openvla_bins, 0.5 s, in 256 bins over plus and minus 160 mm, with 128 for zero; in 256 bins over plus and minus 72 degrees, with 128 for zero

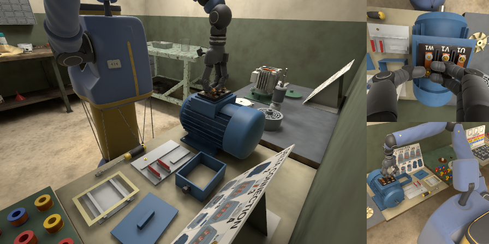R 120 -132 754, -2 86 51, 67 -36 65, 9, tips 0 -16 159, 15 15 160, -15 15 160. Camera 534, 2 -86 -51

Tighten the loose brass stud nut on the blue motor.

127 130 123 130 43 78 15 128 128 128 128 128 128 128 128 128
